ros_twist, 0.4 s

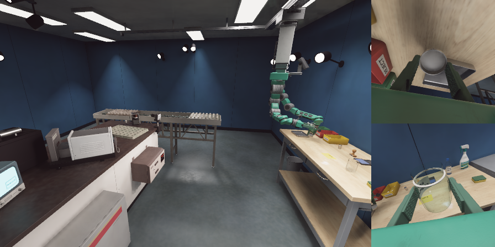R 356 -636 341, 96 22 -17, 22 -98 0, 70. L 459 55 56, -13 33 -94, -92 -39 -1, 59. Base. Camera 109 -2556 836, -49 82 -29, 86 51 0

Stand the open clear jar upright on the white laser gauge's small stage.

right_twist: {linear: {x: 0.000, y: 0.000, z: 0.000}, angular: {x: 0.00, y: 0.00, z: 0.00}}
right_gripper: {position: 0.061}
left_twist: {linear: {x: -0.051, y: 0.201, z: 0.122}, angular: {x: -0.04, y: -0.26, z: 0.80}}
left_gripper: {position: 0.050}
cmd_vel: {linear: {x: 0.000, y: 0.000}, angular: {z: 0.000}}
